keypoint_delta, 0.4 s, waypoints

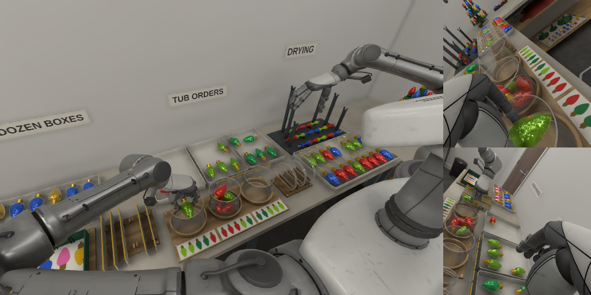R 348 371 726, -17 99 -1, -98 -17 -8, 104, tips 9 -10 133, 25 112 135, 7 113 135, -11 113 131. L -111 588 423, 0 100 0, -89 0 -45, 21, tips 14 -25 134, 17 -76 135, 7 -49 67, -11 -46 60. Base. Camera 685, 1 62 78, 100 -2 0

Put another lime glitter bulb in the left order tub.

R500500499t500500500i500500500m500500500r500500500 L496551497528500514501497501t501487497i501512497m500500500r500500500 B500500500
